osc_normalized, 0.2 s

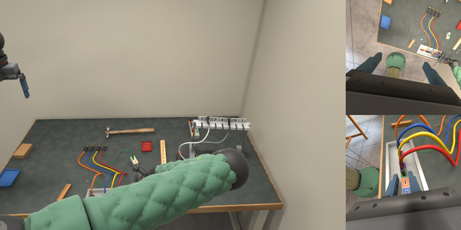R 655 -420 24, 7 80 -60, 100 -9 0, 26. L 759 -30 524, 0 0 -100, 0 -100 0, 110. Camera -152 -491 1003, 82 -15 -56, -16 -99 3

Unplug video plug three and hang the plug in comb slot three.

[0.012, 0.105, -0.080, 0.003, -0.001, 0.010, 0.52, -0.002, -0.002, 0.001, 0.000, 0.000, 0.000, -1.00]
